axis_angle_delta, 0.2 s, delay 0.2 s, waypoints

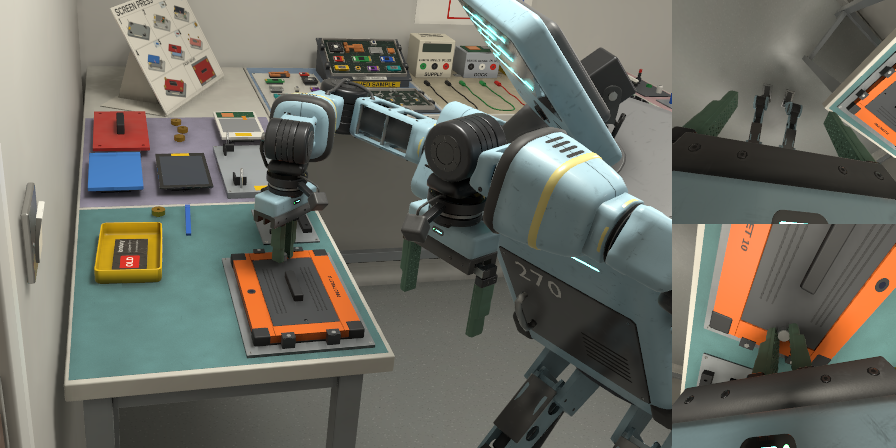R 374 -399 42, 0 0 -100, 96 29 0, 14. L 431 34 193, 0 0 -100, 0 -100 0, 110. Base. Camera 1082 621 713, -56 -70 -44, -80 59 8

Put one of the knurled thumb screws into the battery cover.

right position: 0.0 0.0 0.0; rotation: 0.00 0.00 -1.00 54.6; gripper: 0.0
left position: 0.0 0.0 0.0
base: -0.1 0.0 0.0
